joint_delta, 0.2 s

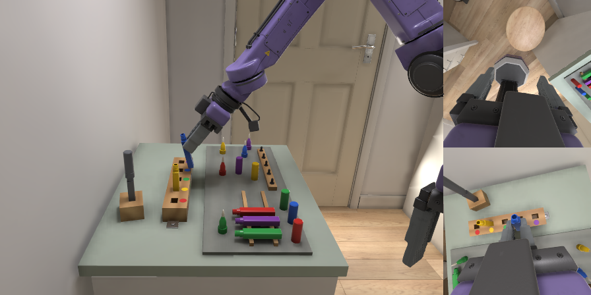R joints 163 33 -34 113 66 8 -87, 463 -582 106, 49 -33 -80, -56 -83 0, 17. L joints 142 -4 40 91 -5 -69 67, 475 -7 165, 0 0 -100, 0 -100 0, 94. Torso joints 694. Camera 834 57 421, -54 -74 -40, -82 58 3

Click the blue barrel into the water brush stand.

R588630509519211661580483 L498502498499499500497500
